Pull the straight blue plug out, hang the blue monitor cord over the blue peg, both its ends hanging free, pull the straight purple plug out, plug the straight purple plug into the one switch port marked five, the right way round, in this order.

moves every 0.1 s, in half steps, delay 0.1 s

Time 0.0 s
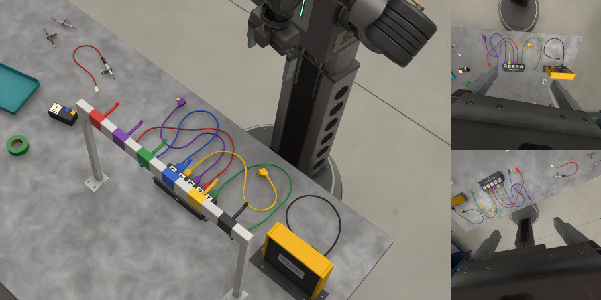C558 R486780547500600500437500577110e481700615 L538789493500600500564500423110e589720455

hold
R500494500 L500494500
R500480500e500482500 L500480500e500482500
R500464500e500464500 L500464500e500464500
R501456502e500456500 L501456502e500454500
R501458502e500458500 L501458502e500458500
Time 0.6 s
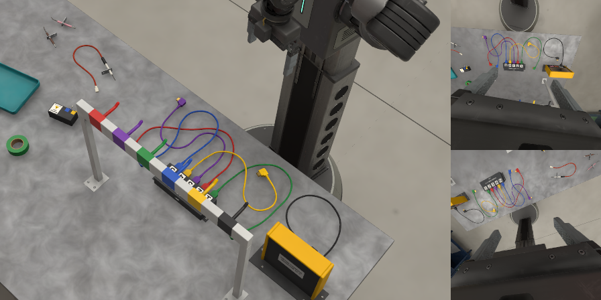C558 R486774547500600500437500577110e481696615 L538783493500600500564500423110e589716455

R500466500e497462499 L500466500e497464497
R500482500e497478497 L500482500e499478496
hold
hold
hold
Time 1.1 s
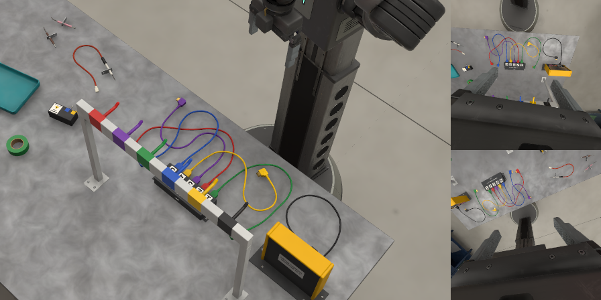C558 R486769547500600500437500577110e481689615 L538778493500600500564500423110e589708455

hold
L496506501500494500460
L493518503502486499460e496500501
L484536504502472499460e493498505
L478548504503460501460e487498505
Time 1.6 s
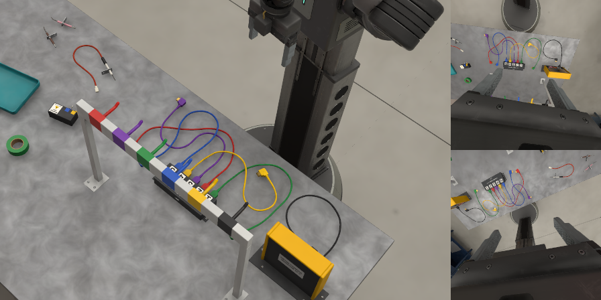C558 R486769547500600500437500577110e481689615 L537781494500600501569501428086e588708455

L472560506504448500460e470514494
L469570508506440500460e455532483
L469576508506436500500e449542479
L468572506507436502500e452542480
L468572506507434502500e452548480
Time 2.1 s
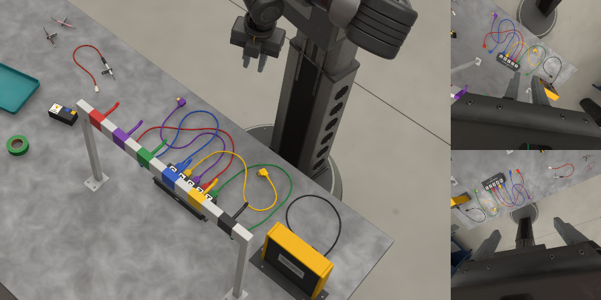C558 R486769547500600500437500577110e481689615 L530796495500600504594502466024e579714453

L469570508504434500500e447558477
L467572508504434500500e448560481
L467572508507434502500e453556488
L466574506507434502500
L466574506505436502500
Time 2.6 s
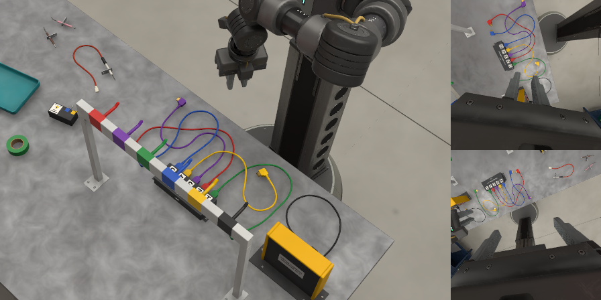C558 R486769547500600500437500577110e481689615 L521818497495599509595502533024e565728448

L466580506504434500500
L464580507504434500500
L462582506503434503500
L461580504500434506500e451560512
L463576505498436507500e453554516
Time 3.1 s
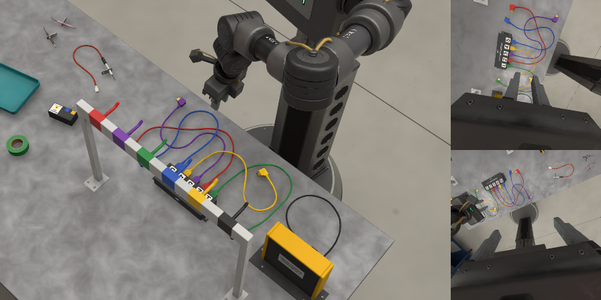C558 R486769547500600500437500577110e481689615 L511840499489599508558500581024e552745447

L465574504499434509500e454558519
L465574504499434509500e455560521
L467572502498434507500e453560528
L467570502498434507500e454562532
L468572501500436506500e458560535
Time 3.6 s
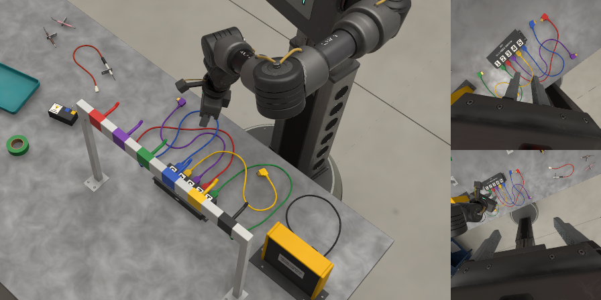C558 R486769547500600500437500577110e481689615 L501860499481598497501503600024e539761453

R500500500 L468572501500436506500e460560536
L468572501498434507500
L469574503498434507500
L469580503498436507500
L472578500498448505500
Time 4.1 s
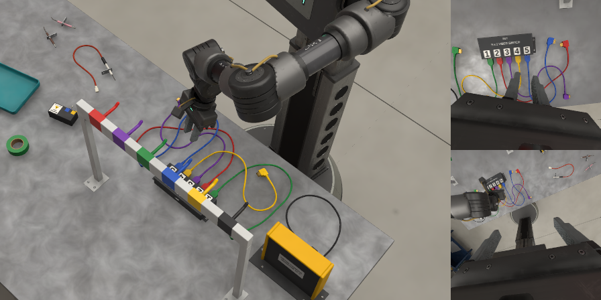C558 R486769547500600500437500577110e481689615 L493880500481597485443502582024e529778463

L476574498500462504500
L482570496500478504500
L489568493501488502500
L493556492
L495544493
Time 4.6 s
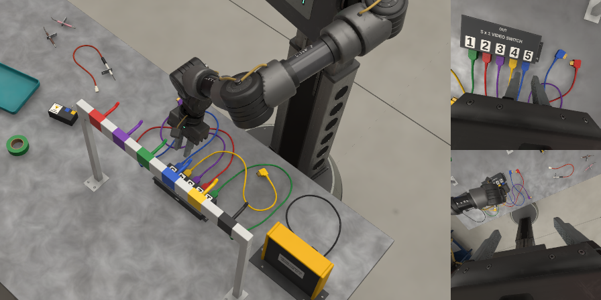C558 R486769547500600500437500577110e481689615 L488898499483597480424500565024e526796470

L497528497
L499516498
L499506498
hold
L500500500
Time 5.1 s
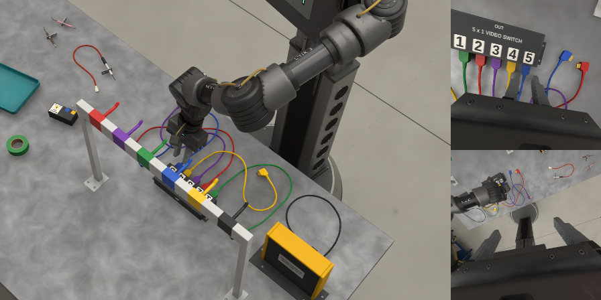C558 R486769547500600500437500577110e481689615 L487905498483597481424500565024e527801472

hold
L500502500
L499508498
L498516494
L498526494
L498532494
L499530496
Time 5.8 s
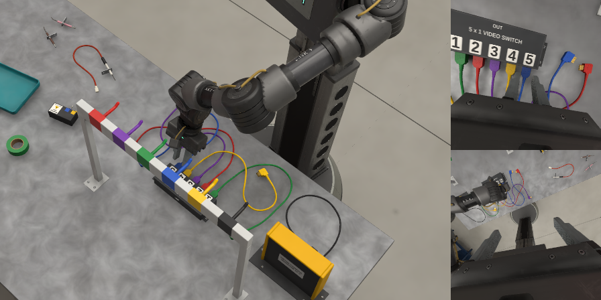C558 R486769547500600500437500577110e481689615 L487908497483597481424500565024e528803472

L499522498e499510509
L500512500
hold
hold
L500498500500500500476
